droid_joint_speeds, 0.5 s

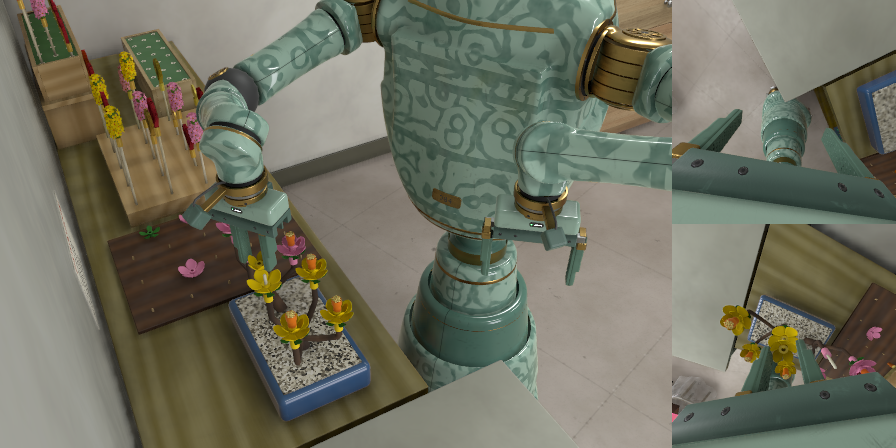R joints 80 17 -62 78 125 -140 98, 530 -101 298, -1 1 -100, 18 -98 -1, 33. L joints 107 60 -108 143 -122 97 -103, 294 222 261, 0 0 -100, 41 -91 0, 110. Torso joints 388. Base. Camera 1011 473 949, -59 -51 -63, -62 79 -6

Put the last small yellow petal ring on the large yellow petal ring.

[-0.08, 0.03, 0.01, 0.09, -0.09, 0.06, -0.01, 0.72, 0.00, 0.00, 0.00, 0.00, 0.00, 0.00, 0.00, 0.00, 0.000, 0.000, 0.000, 0.000]
